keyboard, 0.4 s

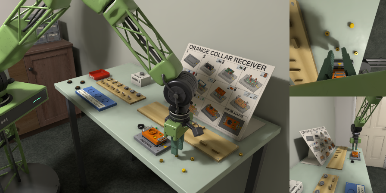R 104 569 685, 0 100 0, -59 0 -81, 23. Camera 1410, -1 46 89, 100 1 0

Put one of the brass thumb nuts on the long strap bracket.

> f4
